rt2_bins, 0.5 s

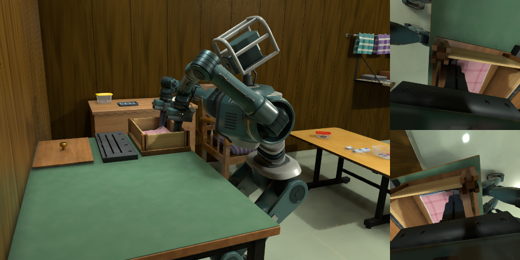R 303 -346 60, 17 1 -99, -99 0 -17, 2. L 299 -128 59, 17 0 -99, 99 0 17, 2. Base. Camera 712 1172 458, -35 -90 -26, -93 36 2

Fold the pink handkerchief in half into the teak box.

0 128 128 128 128 128 128 213 128 128 128 128 128 128 213 128 128 128
